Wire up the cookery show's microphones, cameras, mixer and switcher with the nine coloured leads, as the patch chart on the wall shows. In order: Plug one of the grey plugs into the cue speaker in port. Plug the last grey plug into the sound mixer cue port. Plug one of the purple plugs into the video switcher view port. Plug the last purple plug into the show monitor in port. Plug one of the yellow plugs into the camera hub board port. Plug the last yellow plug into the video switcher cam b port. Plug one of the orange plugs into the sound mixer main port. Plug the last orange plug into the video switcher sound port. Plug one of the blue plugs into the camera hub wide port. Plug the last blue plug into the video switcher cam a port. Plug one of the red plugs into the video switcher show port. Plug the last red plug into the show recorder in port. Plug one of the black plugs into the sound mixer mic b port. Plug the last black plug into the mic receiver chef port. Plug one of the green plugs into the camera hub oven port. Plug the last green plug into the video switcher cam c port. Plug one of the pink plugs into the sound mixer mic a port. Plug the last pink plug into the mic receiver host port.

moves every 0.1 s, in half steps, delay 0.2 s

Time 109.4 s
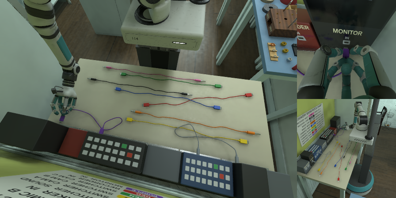C566 R369670307479540411441567544021t500472646i527491647m502506644r512483593l491498643e412547369

hold
hold
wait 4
R503496496496500502500
R501496493495500503500
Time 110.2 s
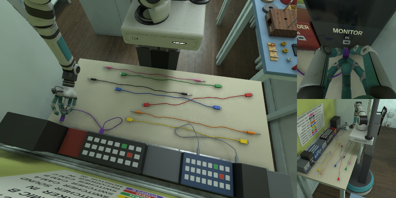C566 R369670307479540411441567544021t500472646i527491647m502506644r512483593l491498643e412547369

R499498487493502504500
R499498485489504506500
R499498482489504506500
R499496485493502504500
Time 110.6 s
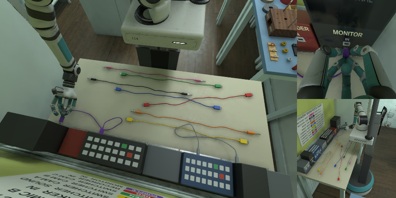C566 R369669305477536410440568542021t500472646i527491647m502506644r512483593l491498643e412550367

R499494485
R499496487
R498496488
R498498488
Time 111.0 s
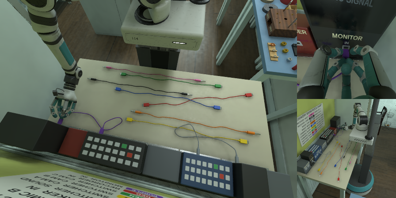C566 R369669302475532408439568540021t500472646i527491647m501507644r512483593l490499643e412551366

R498498488
Rm493491493
Rl513506491
hold
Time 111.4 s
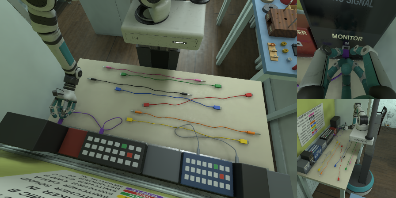C566 R368669302475532409439568540021t500472646i527491647m500507643r512483593l490499643e412551366

hold
R500498491
R500498496498500501500
R501498502
R503498510
R507498517
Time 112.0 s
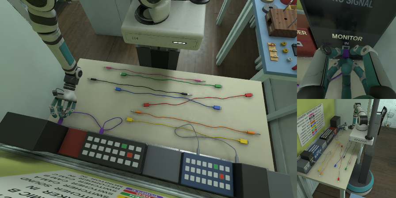C566 R368669303475531408439568540021t500472646i527491647m501506643r512483593l490499643e412551366

R507498521m491492492l512508491
R506498519
R505498513m490492492
hold
